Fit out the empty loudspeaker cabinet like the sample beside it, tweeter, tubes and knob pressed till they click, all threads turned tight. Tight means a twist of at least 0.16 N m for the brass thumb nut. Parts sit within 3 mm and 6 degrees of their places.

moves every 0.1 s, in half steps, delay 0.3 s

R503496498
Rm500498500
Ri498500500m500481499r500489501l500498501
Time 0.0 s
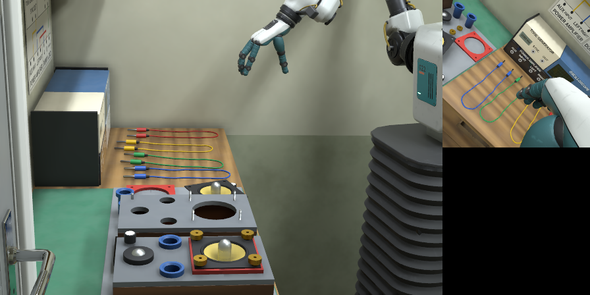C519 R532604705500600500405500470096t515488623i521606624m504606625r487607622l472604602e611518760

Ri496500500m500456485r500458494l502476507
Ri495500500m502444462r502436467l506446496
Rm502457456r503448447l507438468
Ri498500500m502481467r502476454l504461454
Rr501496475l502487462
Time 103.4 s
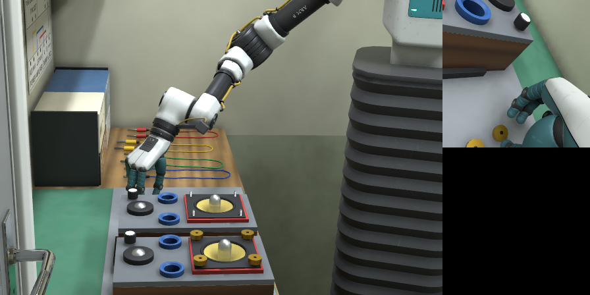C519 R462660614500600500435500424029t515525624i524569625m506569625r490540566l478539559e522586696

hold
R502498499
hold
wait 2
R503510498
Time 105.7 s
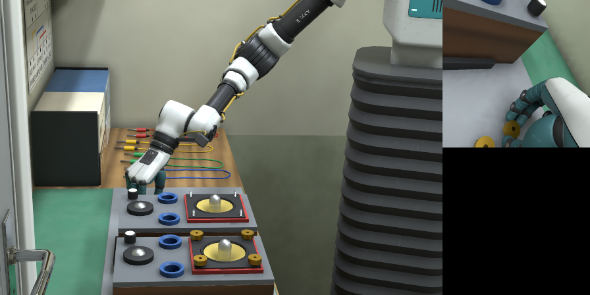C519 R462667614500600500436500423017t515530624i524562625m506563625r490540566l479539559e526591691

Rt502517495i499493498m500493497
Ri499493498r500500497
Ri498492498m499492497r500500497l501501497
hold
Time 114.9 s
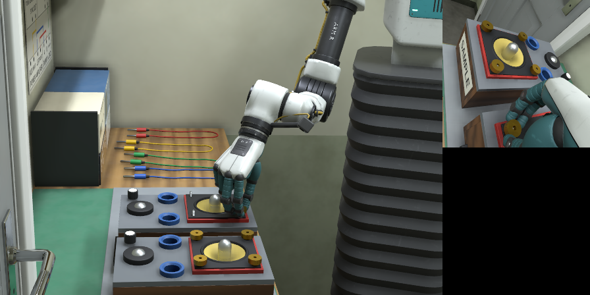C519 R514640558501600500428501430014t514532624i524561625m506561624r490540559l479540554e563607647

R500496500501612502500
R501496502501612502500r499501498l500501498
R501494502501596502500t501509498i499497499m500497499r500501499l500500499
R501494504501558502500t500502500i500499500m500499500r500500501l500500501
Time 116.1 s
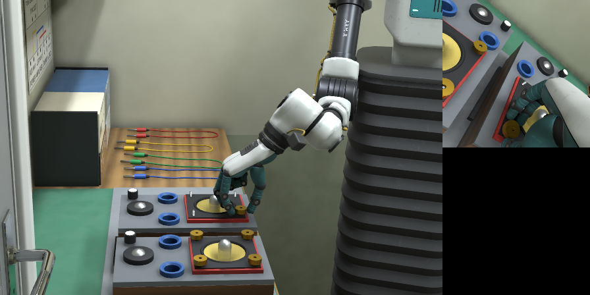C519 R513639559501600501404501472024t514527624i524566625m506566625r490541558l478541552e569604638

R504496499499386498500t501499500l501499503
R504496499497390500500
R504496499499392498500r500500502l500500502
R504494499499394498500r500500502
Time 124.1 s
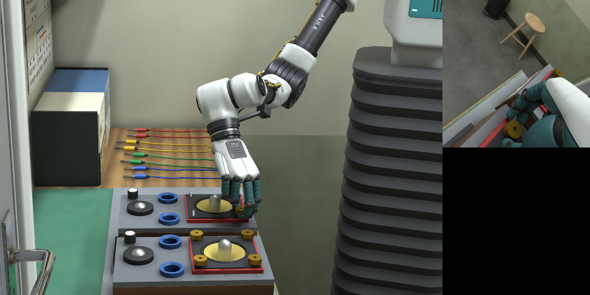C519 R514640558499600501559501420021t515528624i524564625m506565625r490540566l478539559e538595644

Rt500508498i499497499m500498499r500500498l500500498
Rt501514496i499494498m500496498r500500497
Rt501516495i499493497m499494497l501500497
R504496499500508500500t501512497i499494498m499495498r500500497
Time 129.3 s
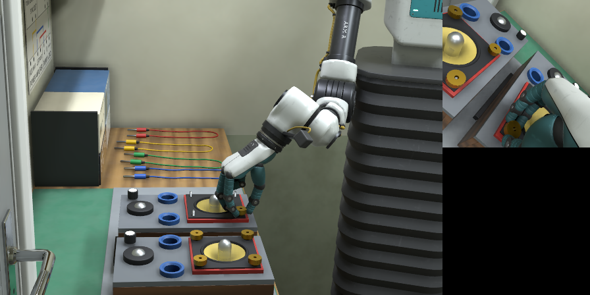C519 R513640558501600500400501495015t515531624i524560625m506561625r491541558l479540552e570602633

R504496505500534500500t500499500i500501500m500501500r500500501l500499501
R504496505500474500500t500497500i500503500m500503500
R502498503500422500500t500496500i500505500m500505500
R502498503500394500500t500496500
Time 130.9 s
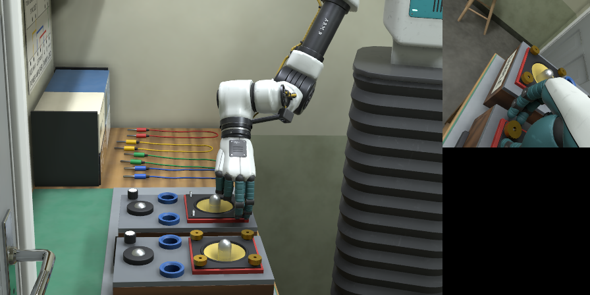C519 R514640558499600501513501401027t516526624i524568625m506568625r490541562l478539557e546603652

R503496500498450497500t499499500i500496500m500497500
R504496502499484498500t499502499i499500500m500499500
R502496503t500509498i500498500m500497499r500501498l501500498
Rt500515496i499496499m500495498r500500497
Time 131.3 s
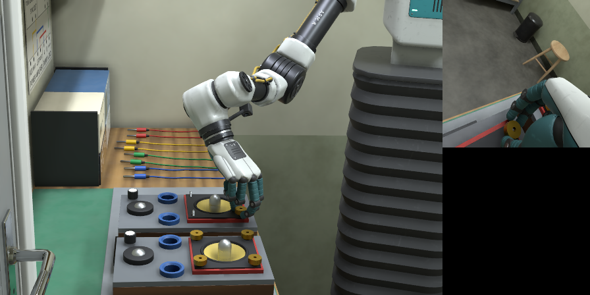C519 R514640558500600500572500430019t516529625i524564625m506563625r490540566l478539560e537593641

Rt501514496i500495498m500495497l501500497
R504496499500504500500t501514496i499495498m500493497r500500497
R504496499500534500500t501512496i499496498m500494497r500500497l501500497
R504496499500574500500t501513496r500500497
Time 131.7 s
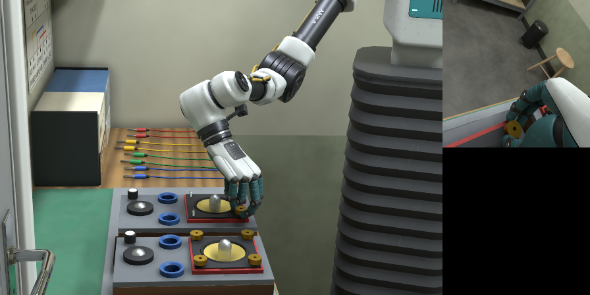C519 R513640559500600500573500432015t516532624i523562625m506562625r490540564l479540558e537591639

R503496500500596500500t501514496r500500497l500500498
R503496500498602501500t501515496i499494499m499493498r500500497l500500498
R503496500498602501500l500500498
R503496500498604501500
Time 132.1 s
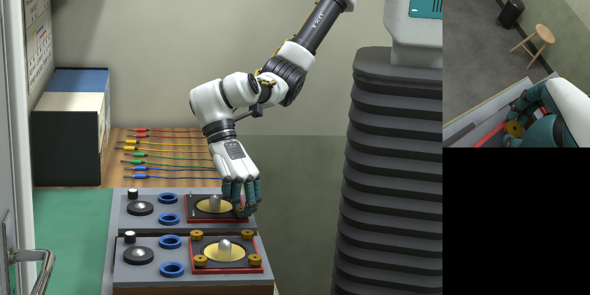C519 R513640558500600501537501407015t515532624i523562624m506562624r490540560l479540555e540598649

R502496499500610500500m500492497r500501498l500501498
R500496500501612502500
R500498500501614502500
R501498502501614502500t501514495r499501499l500501499
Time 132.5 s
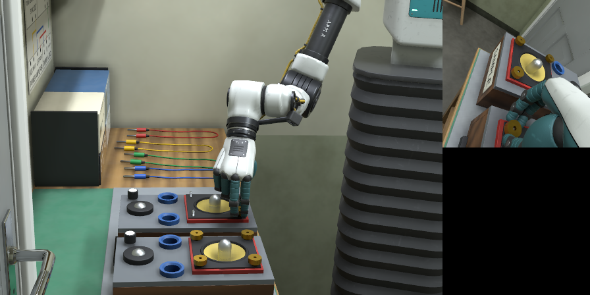C519 R514640558501600500463500407014t515533624i523562625m505562625r490540558l479540553e554606652

R500496503501614502500
R500496503502612503500t501513496i500495498m500493497r500502499l500501499
R500496503501614502500t500509497i500496499m500495498
R501496504501612502500m500496498
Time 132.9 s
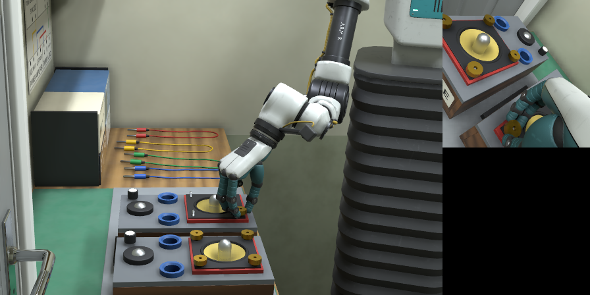C519 R514640558501600499411501455014t516533624i523562625m506561625r490541557l478541551e566607644

R501496504501596502500t500506498i499498499m500498499
R501496504501558502500t500502500i499500500m500499500r500499500
R501496504500504500500t500499500i500502500m500502500
R502496503499444498500t500498500i500504500m500504500
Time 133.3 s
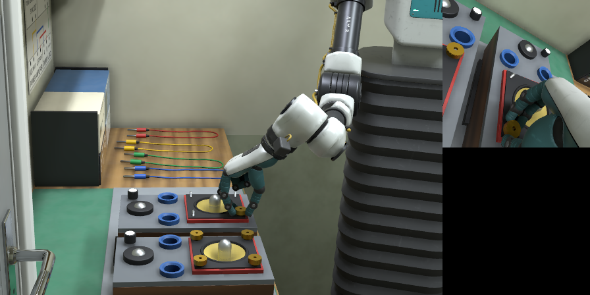C519 R513640558500600500409500541015t516531624i524562625m506561624r490542556l478542551e569594622

R502496503499404498500t500497500i500505500m500506500
R502496503500388500500i500503500
R503496500498386501500
R503498498498386501500t500499499i500501500m500502500r500499502l500499501
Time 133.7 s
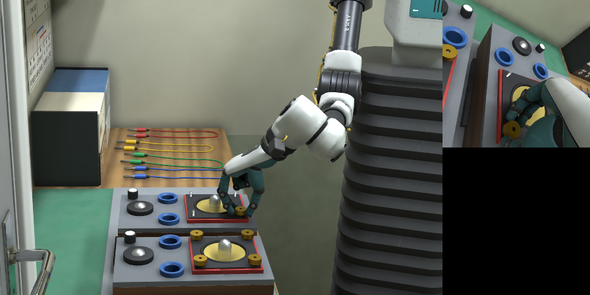C519 R513640559501600500401501513022t516528624i523565625m506564625r490542556l478542551e570599629

R503498498498386501500t499499499r500499506l501498505
R503496498497386500500t499499500
R504496499499386498500
R504496499499388498500r500500502l500500502
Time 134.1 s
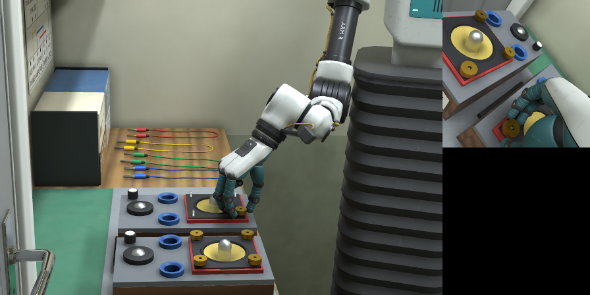C519 R513640559500600501423501436026t516527624i523567625m506567625r491541558l478541552e565607645

R504496499499390498500r500500502l500500502
R504496499497394500500
R503496500498396497500t499504500i500497500m501496500r499500504l500499503
R503496500498396497500
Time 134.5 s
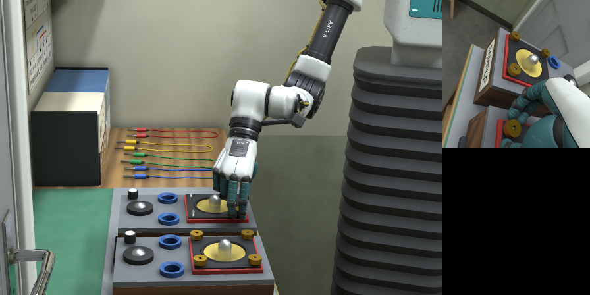C519 R513640558499600502493501400026t516526624i523567625m506568625r491540563l479540556e548604652

R503496500499398498500t499504500i500497500
R504496499499430498500t499504500i500497500m500496500
R504496499499476498500i500497500
R503496500499532498500t499502499i500501500m499500500
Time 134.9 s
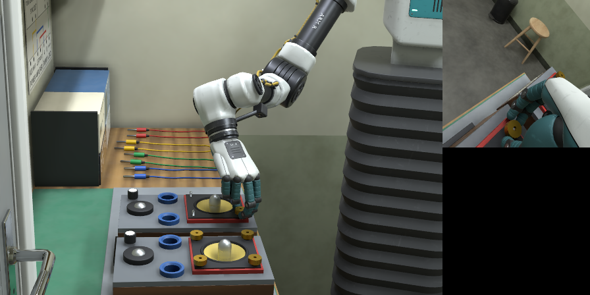C519 R513640559499600501563501423019t516530624i523565625m507564625r490540566l478539559e538594642

R503498500500578500500t500509497i500499499m499498499r500500498l501501498
R504498502500602500500t501515495i499496498m499495497r500500497
R506496501497606500500t502515495i499494498m500493497l501501497
R504496499497606500500i499494499m500492497r500500497
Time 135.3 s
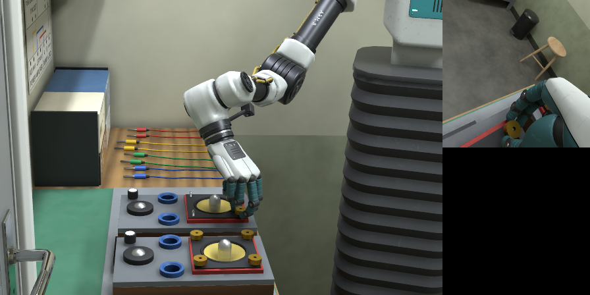C519 R513640558500600501559501419018t516530624i523563625m506563625r490540566l478539559e537593642

R503496498498608501500t503512496r500500497l501500498
R503496498498610501500i499493498l500500498
R502496499498612501500r500500497l500500498
R502496499501612502500t502513496l500500498
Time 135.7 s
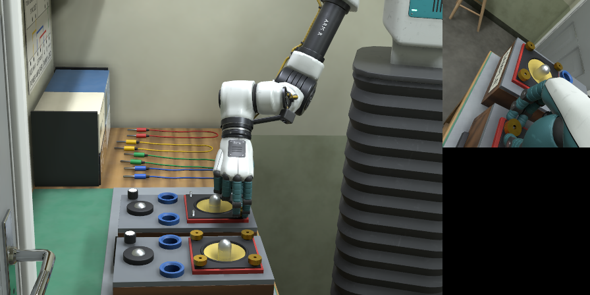C519 R513640559501600501486501401014t515533623i523563625m506563624r490540563l479540556e547604653

R502496499501612502500
R500496500501612502500m500494498r500501497l500501498
R501496502501612502500
R501496502501612502500
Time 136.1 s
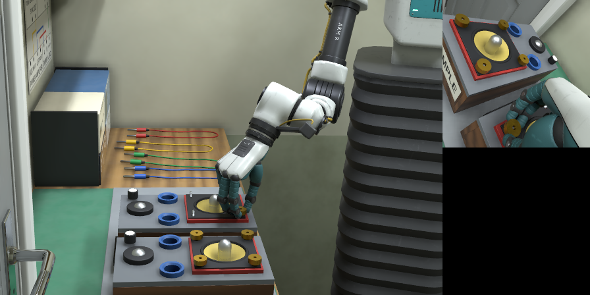C519 R514640558501600500413501450014t515533623i524562624m506561624r490540560l479540554e567606643

R501496502501612502500t503514496r500501498l500501498
R501496504501588502500t501507498i499497499m500497499r500500499l500500499
R501494504501548502500t500501500i500501500m500501500r500500501l500500501
R501496504500492500500t500498500i500502500m500503500
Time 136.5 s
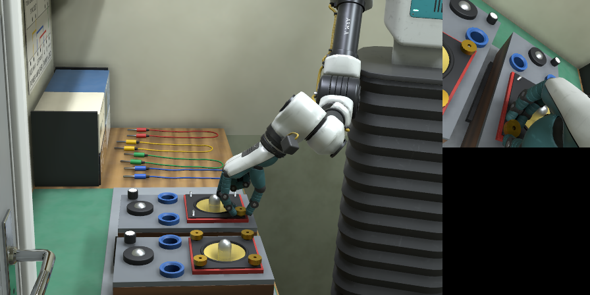C519 R514640558501600500404501529014t515532624i524562624m506561624r490541557l478541552e570596625

R501496502500434500500t500497500i500504500m500504500r500500501
R502496503500400500500
R502496503500386500500i500501500m500502500
R502496499497384500500m500502500
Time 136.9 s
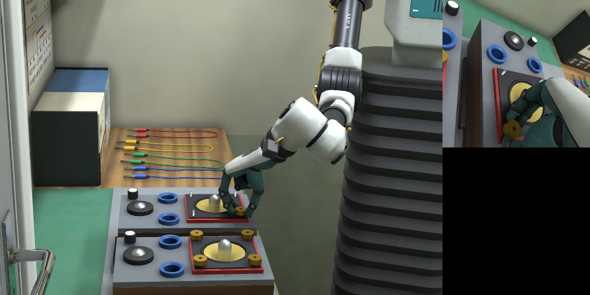C519 R513640558500600500407500538018t516529624i524563624m506563624r490541558l478541553e569593622

R502496499497386500500t500498500i500501500m500502500r500500503l501498503
R503496498498384501500i500502501m500502501r500500504l501499504
R504496499498386501500l500500503
R504496499497386500500m500502501r500500503l500500502
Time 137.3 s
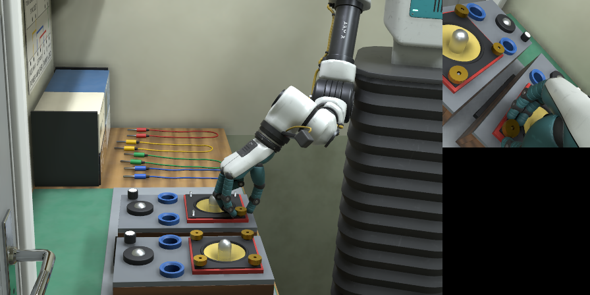C519 R513640559501600501414501450023t515528624i524565624m506566624r490541558l478541553e567606643

R504496499499390498500i500501500
R504496499499392498500
R504496499499394498500r500499501l501500501
R504496499498394497500t499503500i500496500m500495500r500499503l501499503
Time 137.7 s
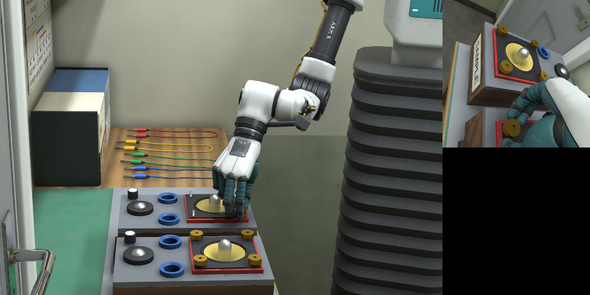C519 R513640559499600501468501405025t515526624i524567625m506567625r490541563l478540557e556607651

R504496499498396497500t499503501
R503496500499404498500m500495500r500500502
R504496499499438498500t499503500i500496500m500496500
R504496499498474497500t499501499i499500500m500499499
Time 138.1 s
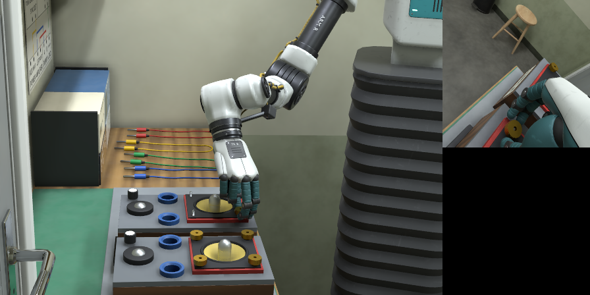C519 R514640558499600501543501410023t516528624i524566625m506566625r490540565l479539559e541599649

Rt499508497i499497499m500497498r500500498l500501498
Rt500514496i499495498m500494497r500500497l500500497
R504496499500508500500t500516495i500494498m500493497l501500497
R504496499501542502500t501515496m500493497r500500497l501500497
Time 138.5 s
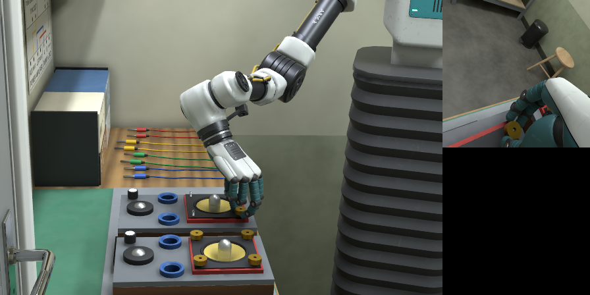C519 R514640558500600500573500432018t516529624i523563625m506562625r490540566l479539560e537591639

R503496500500578500500i499494499r500500497
R503496500498598501500m500493498l500500498
R503496500498602501500i499494498r500500497l500500498
R503498500498604501500l500500498
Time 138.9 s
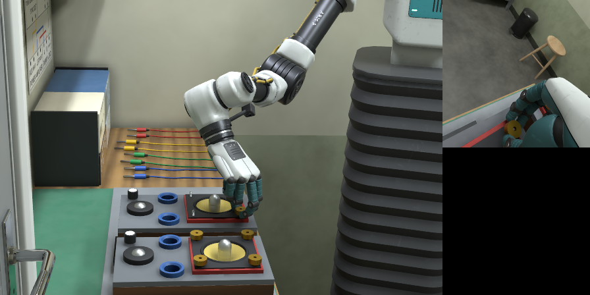C519 R513640558500600501558501418015t516531624i524561624m506562624r490540562l479539556e538593642

R502498499500606500500
R500498500500608500500m499492496r500501498l500501498
R498498501501612502500
R498500504501614502500t503514495i499497499m498489495r500501498
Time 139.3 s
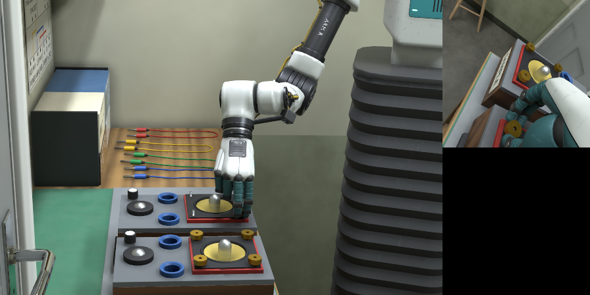C519 R514640558501600500478500402015t516531624i524561624m507563625r491540559l479539553e551605653

R498498504501612502500t502514496i499495499m500490497l500501499
R498498504501612502500t502512496m500491497r499501499
R499498506502614503500t500514496i499493498m500491497l500501499
R501498504503612500500r499501499l500501499
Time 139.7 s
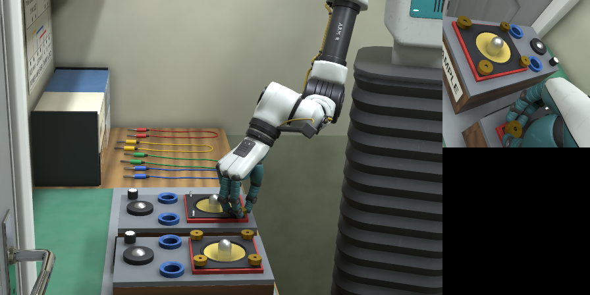C519 R514640558501600499420501441014t517533624i524561624m506562625r491541557l479540552e564607646

R501498504503614500500r500502499
R502496506501588502500t500508498i499497499m500496498r500501500
R502496506501548502500t501500500i500501500m500501500r500499501l500499501
R504498505500492500500t501498500i500503500m500502500
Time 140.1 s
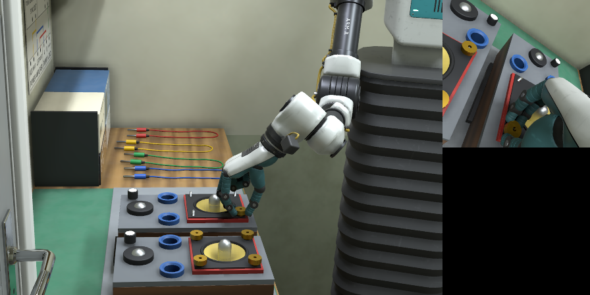C519 R513640558501600500402501519014t518532624i524560624m506561625r490542556l478542551e570600630

R502498503499434498500t500496500i500505500m500504500r500499500
R502498503499398498500m500504500
R501496502500386500500
R502498499498386501500i500502500m500503500
